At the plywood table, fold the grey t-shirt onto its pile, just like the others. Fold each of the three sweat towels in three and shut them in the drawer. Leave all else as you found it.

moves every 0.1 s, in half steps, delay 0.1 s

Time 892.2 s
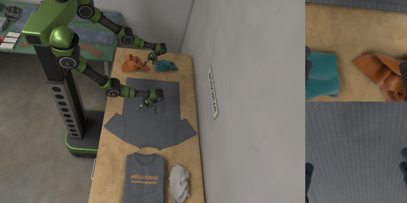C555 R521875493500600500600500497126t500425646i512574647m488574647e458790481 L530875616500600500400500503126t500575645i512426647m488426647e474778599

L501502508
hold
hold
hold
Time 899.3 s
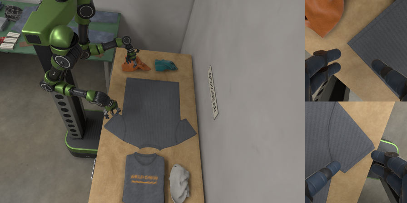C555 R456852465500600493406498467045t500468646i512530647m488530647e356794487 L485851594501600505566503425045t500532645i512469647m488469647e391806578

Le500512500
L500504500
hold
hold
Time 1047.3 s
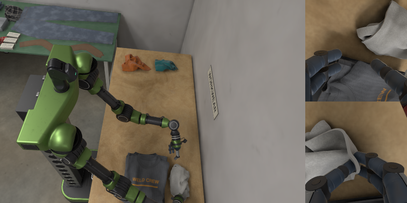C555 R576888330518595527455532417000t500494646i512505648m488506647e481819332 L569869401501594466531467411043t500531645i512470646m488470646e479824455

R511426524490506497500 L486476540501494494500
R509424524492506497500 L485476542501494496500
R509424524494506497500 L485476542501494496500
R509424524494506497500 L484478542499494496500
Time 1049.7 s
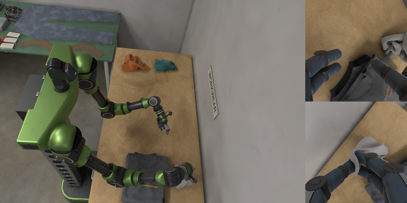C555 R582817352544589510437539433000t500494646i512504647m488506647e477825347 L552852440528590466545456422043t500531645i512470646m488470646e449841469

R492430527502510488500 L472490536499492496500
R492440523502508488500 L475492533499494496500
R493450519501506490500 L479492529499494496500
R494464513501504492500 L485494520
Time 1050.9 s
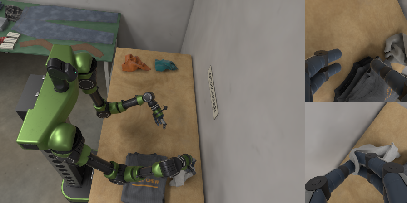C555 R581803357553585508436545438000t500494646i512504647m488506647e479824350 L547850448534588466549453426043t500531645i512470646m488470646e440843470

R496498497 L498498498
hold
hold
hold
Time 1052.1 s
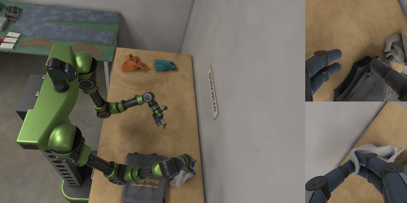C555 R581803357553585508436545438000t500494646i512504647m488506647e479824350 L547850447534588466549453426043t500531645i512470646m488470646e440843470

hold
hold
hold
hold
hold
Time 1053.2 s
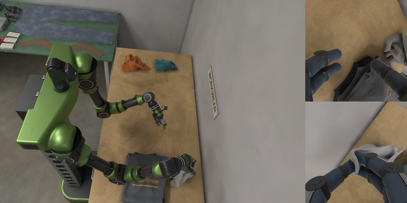C555 R581803357553585508436545438000t500494646i512504647m488506647e479824350 L547850448534588466549453426043t500531645i512470646m488470646e440843470

hold
hold
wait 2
R500494510500500498500
R503488521501500496500
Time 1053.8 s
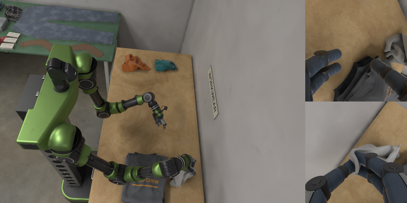C555 R581803357553585508436545438000t500494646i512504647m488506647e479824350 L547850448534588466549453426043t500531645i512470646m488470646e440843470

R507482533
R510478540501502494500
R511476546
R511476546499500494500
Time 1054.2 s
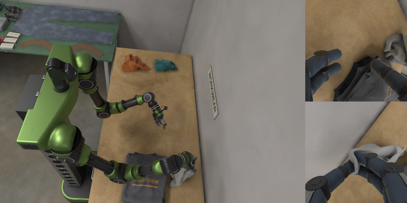C555 R582801361554584508437547438000t500494646i512504647m488506647e480823352 L547850447534588466549453426043t500531645i512470646m488470646e440843470

R510478542499500494500
R507480535
R503486523501500496500
hold
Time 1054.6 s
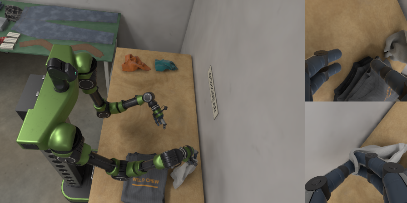C555 R585797368557582508438548438000t500494646i512504647m488505647e482822355 L547850448534588466549453426043t500531645i512470646m488470646e440843470

hold
hold
R498498500
hold
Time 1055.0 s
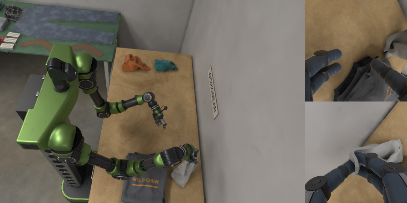C555 R585796370557582508439549438000t500494646i512504647m488505647e482822356 L547850448534588466549453426043t500531645i512470646m488470646e440843470

B500501500
B500506500
B500515500
L497500504 B500525500
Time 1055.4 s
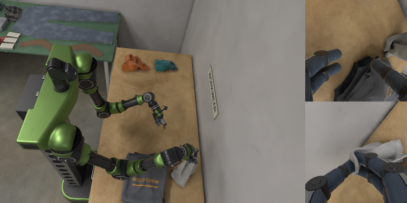C555 R585796370557581508439549438000t500494646i512504647m488505647e482822356 L547850448534588466549453426043t500531645i512470646m488470646e440843471

B499534500
B499541501
B499548501
B499555501
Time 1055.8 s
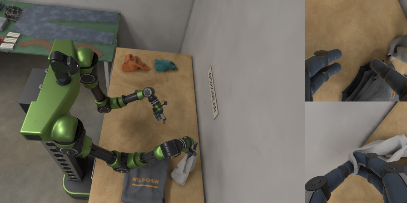C555 R585796383557581508439549438000t500494646i512504647m488505647e482822370 L547850461534588466549453426043t500531645i512470646m488470646e440843484

B499561500
B500565500
B500568500
B499570501
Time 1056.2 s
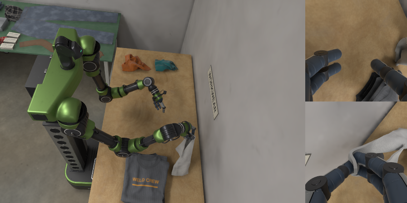C555 R585796408557581508439549438000t500494646i512504647m488505647e482822394 L547850486534588466549453426043t500531645i512470646m488470646e440843508

B499571501
B499571501
B499569501
B499566501
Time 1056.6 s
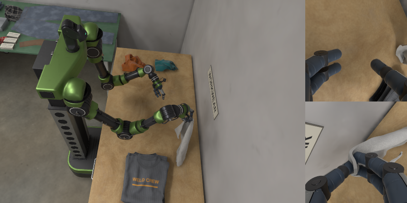C555 R585796438557581508439549438000t500494646i512504647m488505647e482822424 L547850516534588466549453426043t500531645i512470646m488470646e440843538

B499562500
B499558500
B499551500
B499544501
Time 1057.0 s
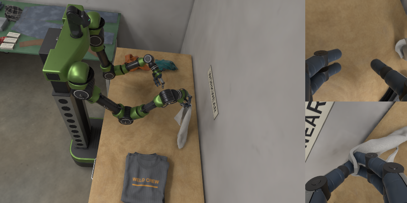C555 R585796465557582508439549438000t500494646i512504647m488505647e482822450 L546851543534588466549453427043t500531645i512470646m488470646e440843564

B499536500
B500528500
B500519500
B500510501
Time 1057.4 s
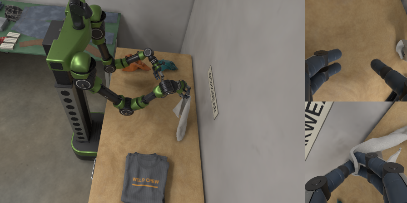C555 R585796481557581508439549438000t500494646i512504647m488505647e482822466 L546850559534588466549453427043t500531645i512470646m488470646e439843580

hold
hold
hold
hold
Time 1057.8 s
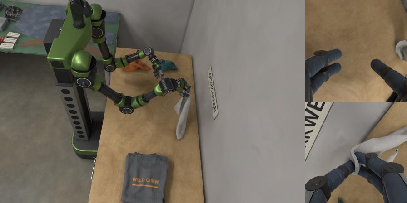C555 R585796483557581508439549438000t500494646i512504647m488505647e482822469 L546850561534588466549453427043t500531645i512470646m488470646e439843583

hold
hold
hold
hold
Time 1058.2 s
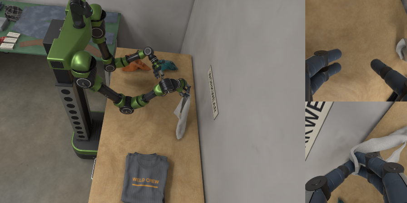C555 R585796484557581508439549438000t500494646i512504647m488505647e482822469 L546850561534588466549453427043t500531645i512470646m488470646e439843583

hold
hold
hold
hold
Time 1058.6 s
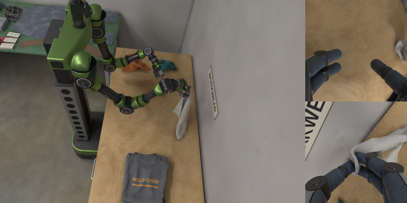C555 R585796483557581509439549438000t500494646i512504647m488505647e482822469 L546850561534588466549453427043t500531645i512470646m488470646e439843583

R498492500e502492500 L498492500e504492501
R498480500e502480500 L498480500e504480501
R496462499e502462500 L498462500e504464501
R496446499e504448501 L498446500e504452501
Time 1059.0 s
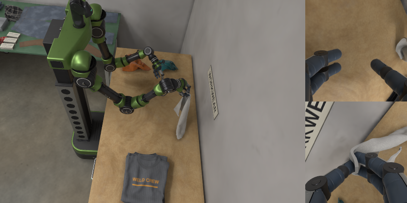C555 R585795483557582509439549438000t500494646i512504647m488505647e482821469 L546849561534588466549453427043t500531645i512470646m488470646e439842583

R496430499e508438499 L498432500e508444501
R496432499e506438499 L496432499e506442501
R498434500e506438501 L498434500e506442501
R498440500e502442500 L498440500e504442501
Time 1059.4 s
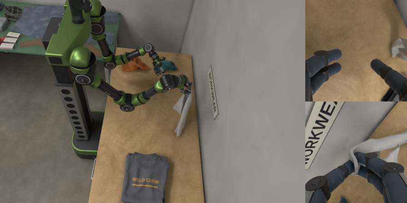C555 R585786483557581509439549438000t500494646i512504647m488505647e483812469 L546840561534588466549453427043t500531645i512470646m488470646e440834583

R498442500e502442500 L498442500e504442501
R496444499e500444500 L498446500e502444500
R496444501e500444500 L496444499e502444500
R496444501e500444500 L496446499e502444500
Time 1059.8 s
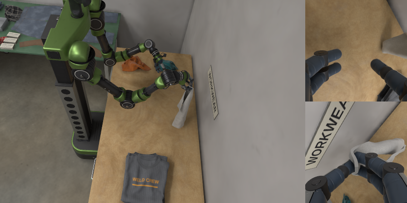C555 R585777483557581509439549438000t500494646i512504647m488505647e483803469 L546831561534588466549453427043t500531645i512470646m488470646e440825583

R498442500e502442500 L498444500e502444500
R498444500e500444500 L498446502e502444500
R498452500e496448499 L498452502e500444500
R496468499e494462501 L498466500e498456500
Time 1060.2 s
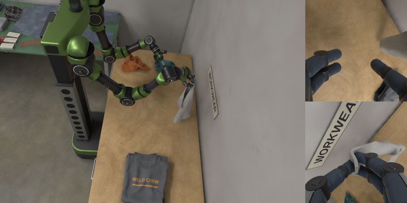C555 R585768483557581509439549438000t500494646i512504647m488505647e483794469 L546822561534588466549453427043t500531645i512470646m488470646e440816583

hold
L498494500
R498496500
hold
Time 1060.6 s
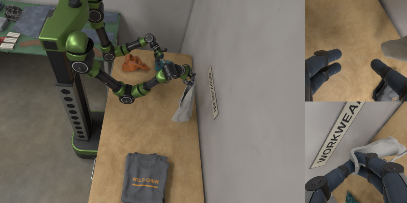C555 R585764483557582509439549438000t500494646i512504647m488505647e482790469 L546818561534588466549453427043t500531645i512470646m488470646e439810583

hold
hold
hold
hold
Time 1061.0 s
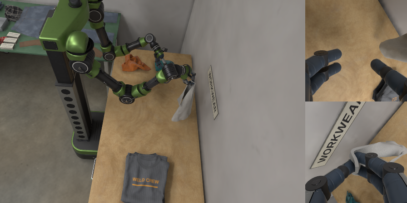C555 R585764483557582509439549438000t500494646i512504647m488505647e482789469 L546818561534588466549453427043t500531645i512470646m488470646e439810583

L496498499
hold
hold
hold
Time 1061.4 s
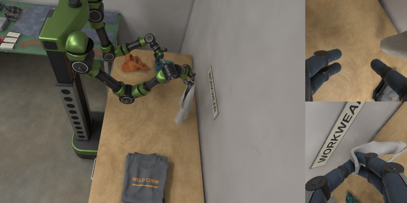C555 R585764483557581509439549438000t500494646i512504647m488505647e482789469 L546818561534588466549453427043t500531645i512470646m488470646e439810583

hold
hold
hold
hold
